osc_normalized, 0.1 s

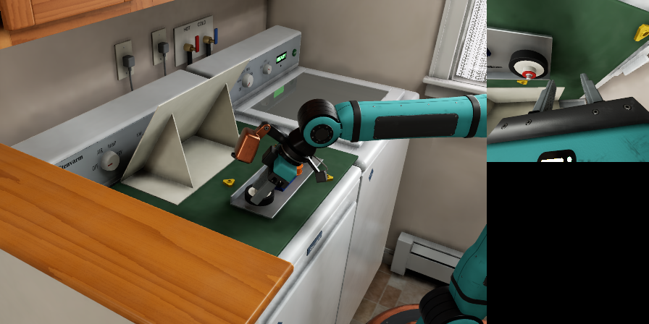R 528 296 100, 49 25 -84, -46 89 0, 48. Camera 56 1133 743, 45 -73 -51, -84 -54 3

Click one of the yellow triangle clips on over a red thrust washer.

[-0.053, 0.123, -0.017, 0.001, -0.003, 0.038, 0.13]
